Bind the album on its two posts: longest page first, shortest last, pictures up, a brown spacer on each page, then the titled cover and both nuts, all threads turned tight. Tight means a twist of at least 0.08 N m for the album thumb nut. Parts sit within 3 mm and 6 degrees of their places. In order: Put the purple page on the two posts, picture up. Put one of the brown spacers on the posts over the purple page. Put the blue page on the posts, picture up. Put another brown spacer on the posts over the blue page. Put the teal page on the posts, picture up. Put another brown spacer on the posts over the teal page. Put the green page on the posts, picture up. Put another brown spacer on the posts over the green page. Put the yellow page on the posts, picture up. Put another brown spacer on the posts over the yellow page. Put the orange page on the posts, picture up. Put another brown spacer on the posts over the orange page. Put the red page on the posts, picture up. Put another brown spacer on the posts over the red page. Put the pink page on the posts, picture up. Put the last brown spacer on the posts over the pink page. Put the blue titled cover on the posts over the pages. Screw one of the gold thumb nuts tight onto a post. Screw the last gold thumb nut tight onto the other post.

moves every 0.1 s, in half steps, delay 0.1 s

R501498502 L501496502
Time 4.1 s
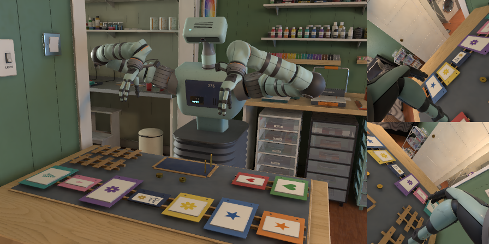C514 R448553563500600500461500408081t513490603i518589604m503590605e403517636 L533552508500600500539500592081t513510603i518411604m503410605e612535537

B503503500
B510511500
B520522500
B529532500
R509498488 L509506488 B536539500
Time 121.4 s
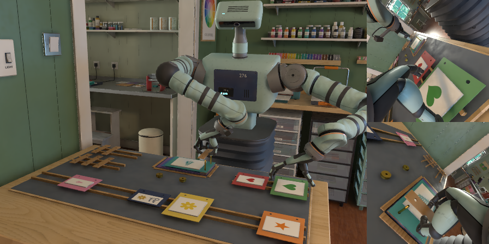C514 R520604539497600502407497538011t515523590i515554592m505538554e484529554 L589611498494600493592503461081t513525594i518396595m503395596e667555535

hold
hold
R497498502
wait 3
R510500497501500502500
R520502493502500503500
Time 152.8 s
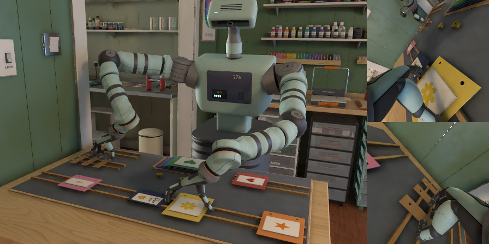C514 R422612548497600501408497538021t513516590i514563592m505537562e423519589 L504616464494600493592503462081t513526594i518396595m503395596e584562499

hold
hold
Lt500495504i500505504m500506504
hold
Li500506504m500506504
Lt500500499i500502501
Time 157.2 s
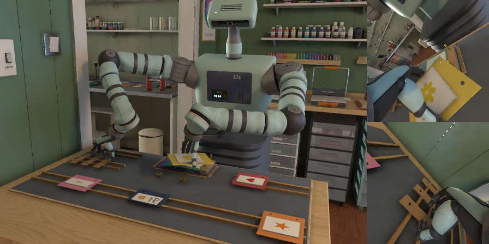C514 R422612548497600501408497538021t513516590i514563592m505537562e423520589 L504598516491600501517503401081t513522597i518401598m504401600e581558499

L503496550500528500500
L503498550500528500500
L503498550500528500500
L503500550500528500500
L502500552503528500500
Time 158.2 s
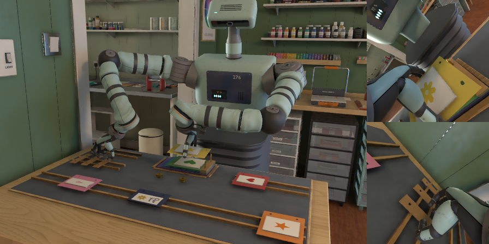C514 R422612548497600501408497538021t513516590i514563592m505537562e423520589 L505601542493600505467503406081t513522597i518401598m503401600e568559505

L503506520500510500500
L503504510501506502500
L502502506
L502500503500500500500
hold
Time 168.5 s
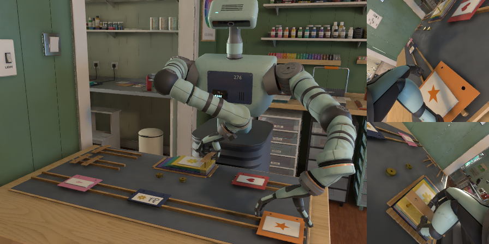C514 R522607538495600503407494537011t515523590i514555592m505537555e483534537 L564611439494600493592503461081t513526595i518396594m503395596e616556496

R501500504
R500502503
R498506501
R498506501
R497504502
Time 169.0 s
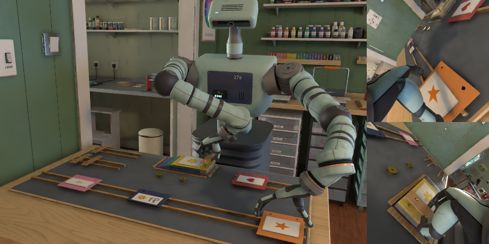C514 R522608538495600503407494537011t515523590i514555592m505537555e483535537 L564611439494600493592503461081t513526595i518396594m503395596e616556496

hold
R500498503
hold
R500500503
Ri501495497m500501499
R498498504
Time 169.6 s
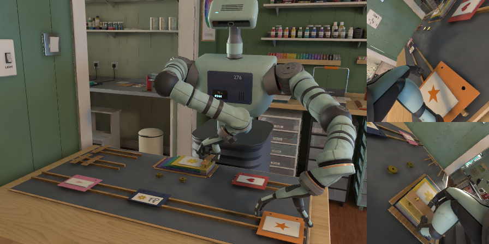C514 R522609538495600503407494537011t515523590i514554592m505537555e484536537 L564611439494600493592503461081t513526595i518396594m503395596e616556496

R498498504
R500500503
hold
hold
hold
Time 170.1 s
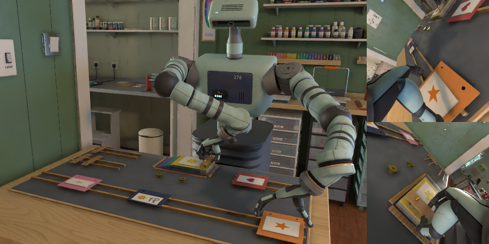C514 R522609538495600503407494537011t515522591i515554592m505538554e484536537 L564611439494600493592503461081t513526595i518396594m503395596e616556496

R498502501499500498500 L498500504
R498508501498500497500 L498506504
R498510504e491518504 L498514504
R498508504499500496500e491516504 L498520504
R500504503e494508502 L499516506
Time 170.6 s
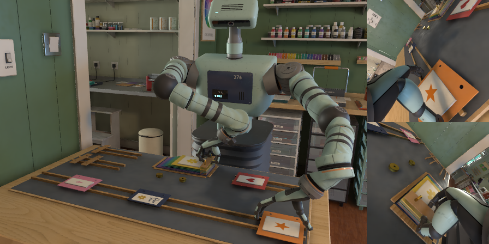C514 R522612538497600502407496537011t515522591i515554591m505538554e482538537 L564615439493600493592503461081t513526595i518396594m503395596e614557496

L499510506
hold
hold
hold
Rt500501499i501498499 Lt500495504i499505504m500506504
Rt500499500i500499500
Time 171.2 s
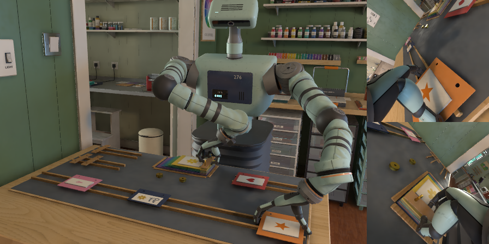C514 R522612538497600502407497537011t515522591i515555591m505538554e482539537 L564616439494600493592503461081t513525595i518396595m503396597e614558496

Ri500501500 Li500506504m500506504
Rt500498500i500502500 Lt500499500i500502501m500501500
Rt500498500i500502500 Lt500499499i500503501
Rt499497500i499503500
Rt498492501i498510500m500499503 Lt499496501i500504502m500503501
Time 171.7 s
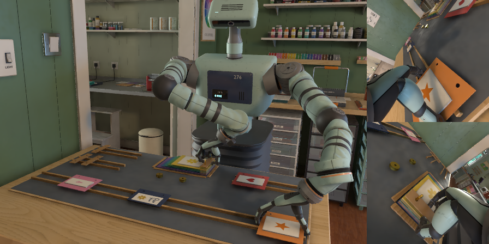C514 R523612538497600502407497537015t514519591i515556591m505538554e482539537 L564616439494600493592503461081t513522596i518400598m504400599e614558496

Rt499494500i498511500m500500505
Ri498511500m500500505
Ri499508500m500500505
Ri499505501
Ri499502501
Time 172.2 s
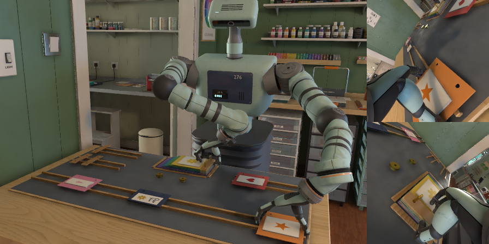C514 R523612538497600502407497537027t514513591i513569591m505537561e482539537 L564616439493600493592503461081t513521597i518400598m504400599e614558496

Rm500500501
R497496502i500500502m500500501
Ri500499502 L498494504
R500496503i500498501 L498492504
R500494503i500498500 L500490503
R500490503i500497500 L500486503
R500484503 L500484503t501498501m500503501
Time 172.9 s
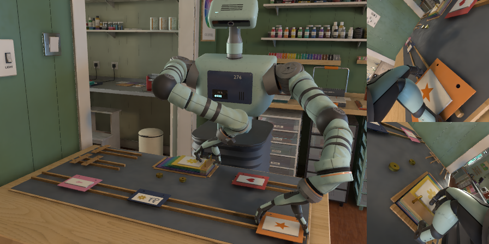C514 R522611538497600502407497537026t514513591i513567592m505537562e482538537 L563615439494600493592503461081t513520597i518400598m504400599e614558496

R500478503 L501484504
R492470503i500499499 L501484504
R484458505 L501486504
R465454507 L498482504
R442456509 L498476507
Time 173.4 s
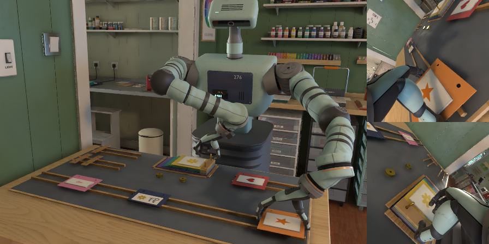C514 R520603538498600502407497537025t513513591i513565591m505537562e477531538 L564612439494600493592503461081t514521597i518400598m504400600e616556496

R423466514 L494468512500504500500
R408480515e419474532 L492462519500506500500
R401490515500502503500e412480540 L486458528500510500500t498498501
R398494518 L481458537500514500500
R398496518 L475464547500518500500
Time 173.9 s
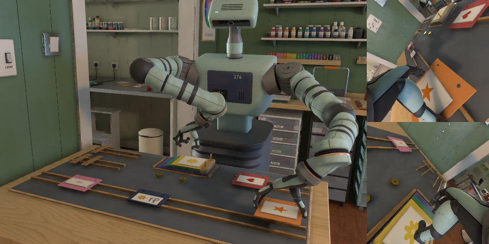C514 R499597541498600502407497538025t513513591i513565591m505537562e459524545 L562605443493600493590503457081t514521597i518400598m504400600e620554496

R398496515 L473470553500522500500e506488498
R398494515 L469478559500526500500
R398492518 L467484563500526500500
R398492518 L466490564503526500500
R397490516 L466494564503526500500
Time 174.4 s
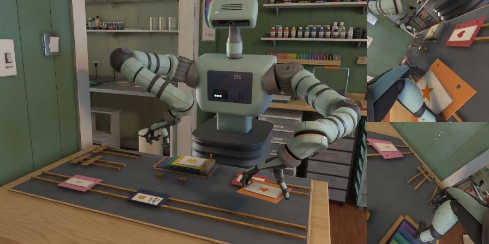C514 R469596545498600502408497538025t513513591i513565591m505537562e436514566 L553598458492600494578502437081t513521597i518400598m504400600e623552496

R398488515 L466498564500526500500
R401490515e458484580 L467498566500528500500
R413494514 L467496566501528502500t501498501
R427500510 L466496564501526502500
R449504506 L467498563500526500500
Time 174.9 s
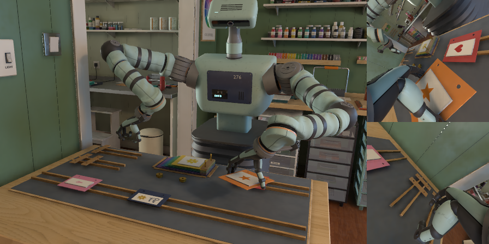C514 R445594549498600502408497538025t513513591i513565591m505537562e427510583 L544598474491600497561503421081t513521597i518400598m504400600e620554496

R474508505 L467498563500528500500
R491506502 L467496563502528499500
R498500501 L467498563502526499500
L467498563501526502500
L469496564501526502500t498497501
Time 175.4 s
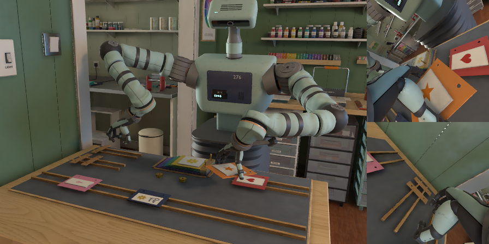C514 R437596549497600502408497538025t513513591i513565591m505537562e425511588 L534598493491600499537503407081t514521597i518400598m504400600e611556495

L469496564500526500500
L467496563500528500500
L467498563500528500500
L467498566500526500500
L467496566501526502500
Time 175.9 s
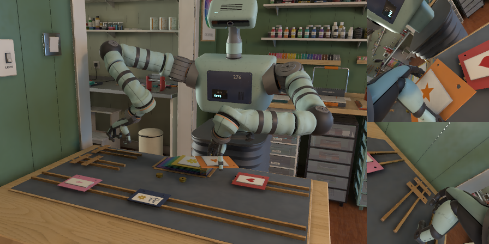C514 R437596549497600502408496538025t513513591i513565591m505537562e425511588 L525598510491600501512502401081t513520597i518400598m504400600e598557495

L467496563501526502500
L467498563500526500500t501498501
L467498563500526500500
L469500561500528500500
L469502561500528500500
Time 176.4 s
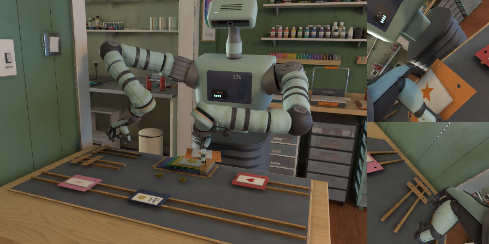C514 R437596550497600502408496538025t513513591i513565591m505537562e425511588 L515598527492600504486503401081t514521597i518400598m504400600e582558498

L471504560501524502500
L474506555501522502500
L478508547501520502500t498498501
L484510535500514500500
L490508523498510501500
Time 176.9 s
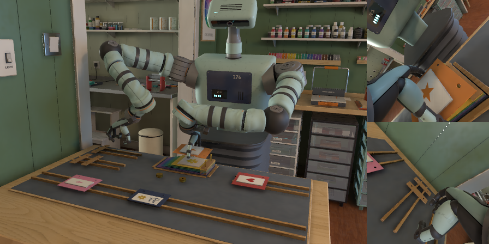C514 R437596550497600502408496538025t513513591i513565591m505537562e425511588 L507601542493600506465503406081t513521597i518400598m504400600e569559504

L495506514
hold
hold
L503498500500500500500
hold
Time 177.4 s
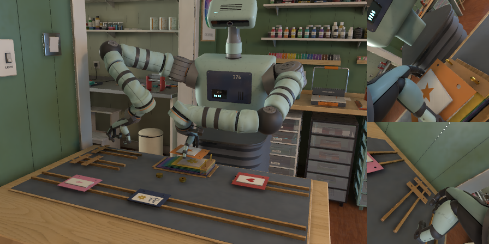C514 R437596549497600502408496538025t513513591i513565591m505537562e425511588 L506602544493600506462503408081t513521597i518400598m504400600e567560506

hold
Lt501498501
hold
R506496501 L506498501
L507498500
R506496501
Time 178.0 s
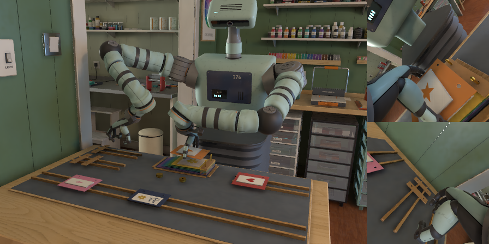C514 R437596550497600502408497538025t513513591i513565591m505537562e425511587 L506603544493600506462503408081t514521597i518400598m504400600e568560505

hold
hold
L504498499t499497501
L510498497500500497500
L518498494500502493500
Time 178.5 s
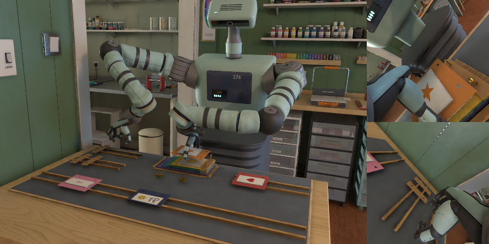C514 R438596550497600502408497538025t513513591i513565591m505537562e425511587 L507603544494600506462503408081t514521597i518400598m504400600e569560505

L520498493500502493500
L518498494498500494500
L515498496
L509500498
L504504502
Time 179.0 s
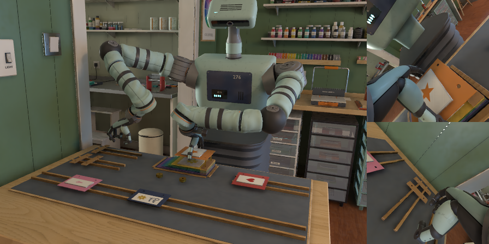C514 R438596549497600502408497538025t513513591i513565591m505537562e425511587 L511603542498600505462504408081t513520597i518400598m504400600e570559504

L501508502
L501508502
L503508500
L503510500
L503506500
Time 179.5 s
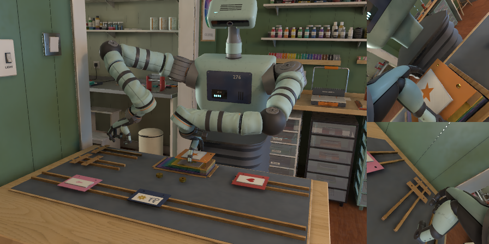C514 R438596549497600502408497538025t513513591i513565591m505537562e425511587 L511606542498600505461504408081t513520597i518400598m504400600e570561505

L503502500
L503500500
hold
L504498502
hold
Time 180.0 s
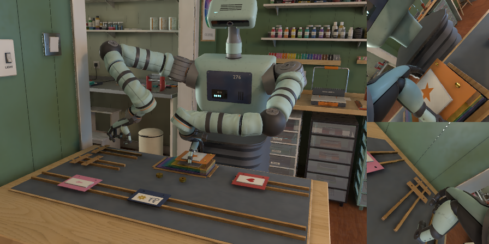C514 R438596549497600502408497538025t513513591i513565591m505537562e425511587 L511607542498600505462504408081t513520597i518400598m504400600e570561505

L501500502
hold
L501500502
L503502500
L503502500
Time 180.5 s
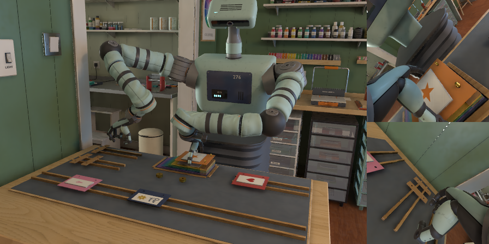C514 R438596549497600502408497538025t513513591i513565591m505537562e425511587 L511608542498600505462504408081t513520597i518400598m504400600e570562505

hold
hold
L503500500499500498500
L503504500
L503506500499500498500
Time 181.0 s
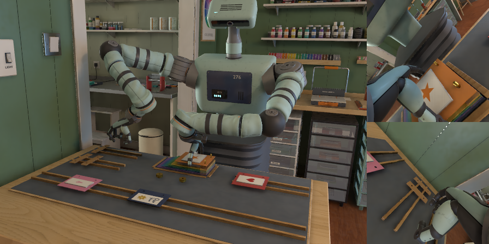C514 R438596549497600502408497538025t513513591i513565591m505537562e425511587 L511609542499600504462504408081t513520597i518400598m504400600e570562505

L503506500
hold
hold
hold
R490496497 Lt499499501i500502501m500501501
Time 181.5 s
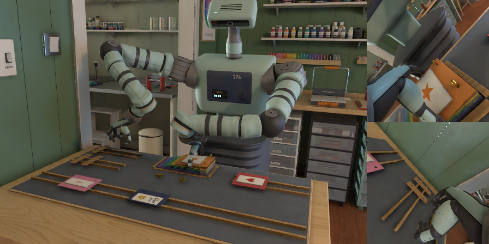C514 R438596549497600502408497538025t513513591i513565591m505537562e425511587 L511610542500600504462504408081t513520597i518400598m504400600e570563506

R477494493 Lt501500500i499500500m500500501
R456494486 Lt500501499i500499499m500499499
R439492479 L501496502t499502498i500498498m500499498
R425492474 L501488502t498503498i500498498m500498497
R418490472 L504478499500498500500t499503498i500497498m500497498
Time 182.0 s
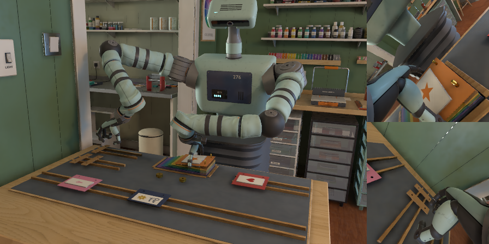C514 R424595544497600502408497538025t513513591i513565591m505537562e424510591 L511609542500600504462504408081t513522596i518398596m503398598e570562505

R417492470 L509466496500494500500t501503498i500497498m500497498
R421494472 L514458489500488500500t501502499i500498499
R435498477 L521458479500480500500
R451502482 L530464470501470502500i500501500
R473506488 L533472464501466502500i500501500
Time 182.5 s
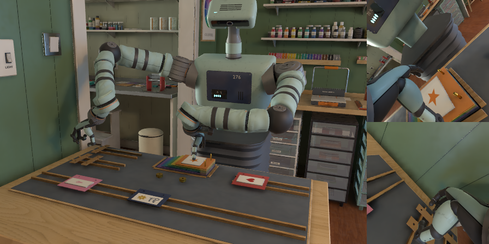C514 R404596538498600502408497538025t513513591i513565591m505537562e424513591 L515600537499600504477504403081t513525594i518396595m503395596e578557500

R491506494 L536478462501464502500t499500500
R498502501 L536486462501462502500
L536492462498462501500
L536496462498462501500
L536498462501462502500
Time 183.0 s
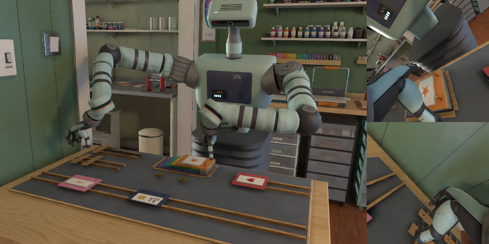C514 R402597537497600502408497538025t513513591i513565591m505537562e423514590 L524597526496600502513503401081t513525594i518396595m503395596e598557495

L536498462501464502500
L536498462498464501500
L534498462498462501500
L535498463498462501500
L536496462498462501500
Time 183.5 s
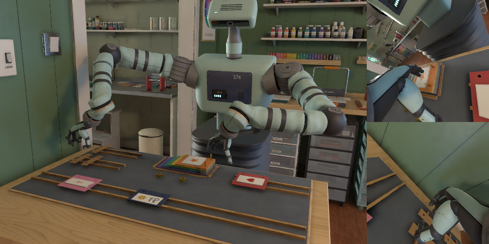C514 R402597537497600502408497538025t513513591i513565591m505537562e423514590 L532597517494600501544503410081t513525594i518396595m503395596e613558496

L536494462498464501500
L535494463498464501500
L535494463498462501500
L534492462498462501500
L534490462498462501500
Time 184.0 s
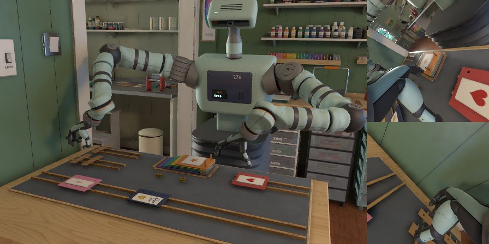C514 R402597537497600502408497538025t513513591i513565591m505537562e423514590 L542596506493600497573503431081t513525594i518396595m503395596e630555500

L535490463498464501500
L533494464498466501500
L528500471498470501500
L520504480500476500500
L511506489500486500500
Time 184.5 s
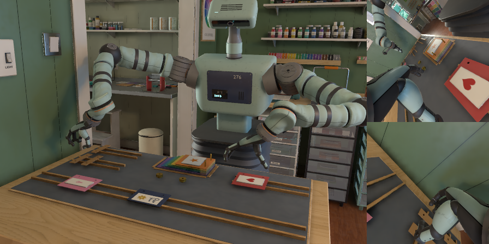C514 R402597537497600502408497538025t513513591i513565591m505537562e423514590 L550595496493600494590503457081t513525594i518396595m503395596e642551505

L506508495499494498500
hold
L501500502498500501500
hold
L501496502500500500500
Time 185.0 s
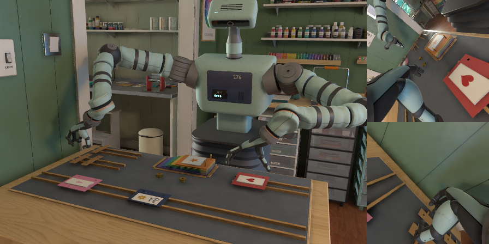C514 R402597537497600502408497538025t513513591i513565591m505537562e423514590 L551597495494600493592503462081t513525594i518396595m503395596e644552506

B499500500
B490500500
B476501500
B464501499
B461501499
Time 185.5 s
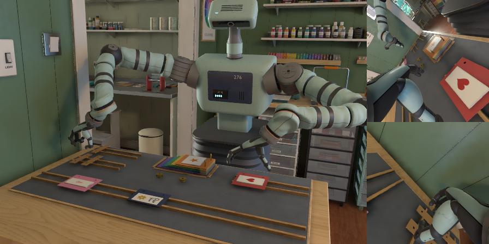C514 R406598544497600502408497538025t513513591i513565591m505537562e427513600 L554597502494600493592503462081t513525594i518396595m503395596e648551514

L504494509 B468501499
B483500500
hold
hold
hold
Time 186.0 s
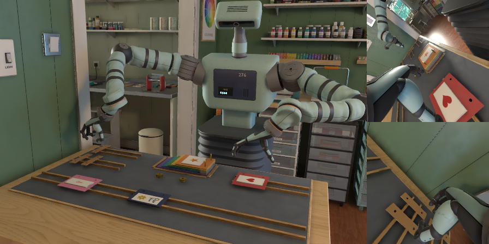C514 R409598553497600502408497538025t513513591i513565591m505537562e431514606 L558597510494600493592503462081t513525594i518396595m503395596e651552522

hold
hold
hold
hold
hold
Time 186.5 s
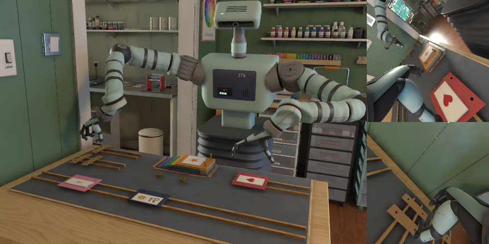C514 R410597554497600501408496538025t513513591i513565591m505537562e431514607 L558597511494600493592503462081t513525594i518396595m503395596e651552522

hold
R501510502t500501500i500498500 L501510502
R502526503i500499500 L502526503
R502546503t500502500i500498500m500500498 L502544503
R501560502t500500499i500499500m500499500 L501554502
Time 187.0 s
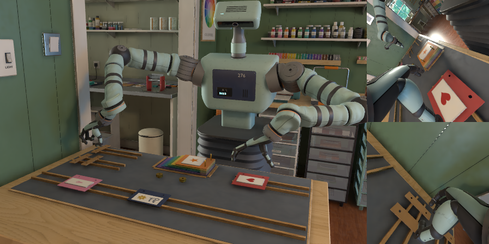C514 R409603553497600502408496538023t513514591i513563591m505537562e431517605 L558603511494600493592503462081t513525594i518396595m503395596e651555523

R500552500t500502499i500497499m500500499 L500548500
R500534500498500501500t500501500i500500501m500500501 L500532503
R501514502i500498500 L501514504
Ri500501500 L502502503
Ri500501500
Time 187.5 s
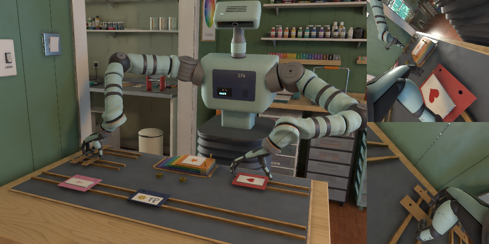C514 R409612553497600501408496538021t513516591i514562591m505537562e431523602 L558611511494600493592503462081t513525594i518396595m503395596e650560524

hold
R501498502
hold
R500498503 L500496503
hold
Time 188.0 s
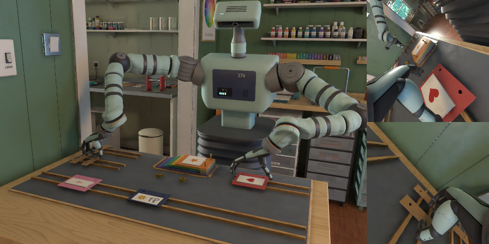C514 R409612553497600501408496538021t513516591i514563592m505537562e431523602 L558611511494600493592503462081t513525594i518396595m503395596e650560524

hold
hold
R502502503
R502508503
R501514502
R501518502
